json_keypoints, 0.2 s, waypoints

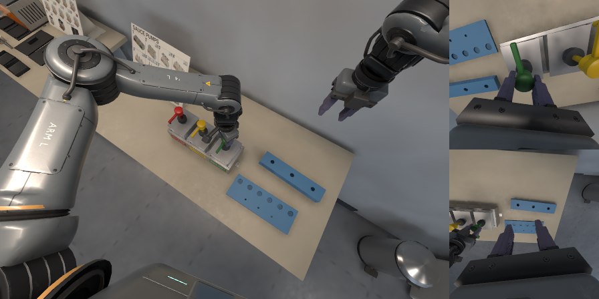R 570 -181 459, 0 0 -100, -2 -100 0, 46. L 496 109 225, 0 0 -100, 64 77 0, 36. Base. Head 19 69. Camera 213 18 868, 34 12 -93, 32 -95 0
{"right": {"points": [569.1, -180.8, 578.8, 570.3, -147.8, 458.9, 569.2, -213.3, 458.7]}, "left": {"points": [495.1, 109.2, 344.8, 513.5, 130.8, 224.9, 477.8, 87.5, 224.8]}, "base": [0.0, 0.0, 0.000], "head": [0.330, 1.198]}

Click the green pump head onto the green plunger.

{"right": {"points": [569.0, -179.5, 579.2, 570.5, -146.6, 459.2, 569.4, -212.1, 459.1]}, "left": {"points": [495.5, 109.6, 344.7, 517.8, 137.5, 224.6, 472.1, 81.8, 224.8]}, "base": [-0.2, -0.4, 0.000], "head": [0.329, 1.195]}
